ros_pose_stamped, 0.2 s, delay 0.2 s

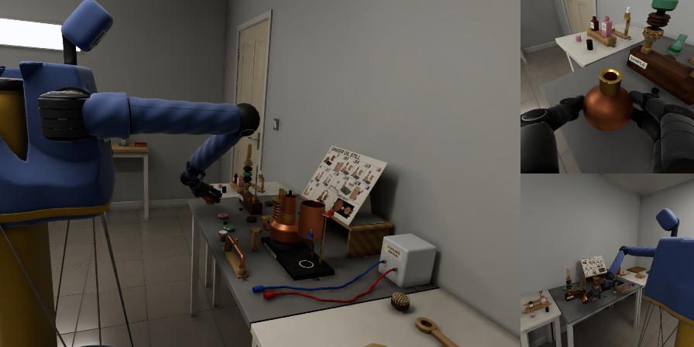R 630 419 80, 54 61 -57, 75 -67 -1, 69, tips 0 -47 176, 15 45 178, -15 44 178. Base. Camera 253 -1334 656, 34 91 -23, 94 -34 7
pose: {position: {x: 0.6302, y: 0.4193, z: 0.0803}, orientation: {x: -0.811, y: -0.360, z: -0.419, w: 0.192}}
gripper: {position: 0.0685}
thumb: {thumb_x: 0.0000, thumb_y: -0.0466, thumb_z: 0.1762}
index: {index_x: 0.0152, index_y: 0.0448, index_z: 0.1779}
middle: {middle_x: -0.0152, middle_y: 0.0441, middle_z: 0.1778}
base: {forward: 0.0000, left: 0.0000, turn_left: 0.000}

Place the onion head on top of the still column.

pose: {position: {x: 0.6378, y: 0.4041, z: 0.0917}, orientation: {x: -0.816, y: -0.349, z: -0.421, w: 0.187}}
gripper: {position: 0.0535}
thumb: {thumb_x: 0.0000, thumb_y: -0.0179, thumb_z: 0.1701}
index: {index_x: 0.0152, index_y: 0.0210, index_z: 0.1738}
middle: {middle_x: -0.0152, middle_y: 0.0215, middle_z: 0.1738}
base: {forward: 0.0000, left: -0.0002, turn_left: 0.000}
